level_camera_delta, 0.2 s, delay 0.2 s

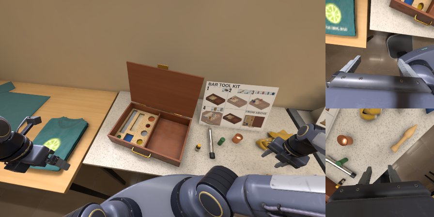R 490 592 192, 0 100 0, 61 0 -79, 47. L -392 464 135, 0 100 0, 99 0 -11, 110. Base. Head -14 50. Camera 766, 0 77 64, 100 0 0

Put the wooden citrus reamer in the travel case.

R590548463500565500500 L501499499500500500500 B500500500
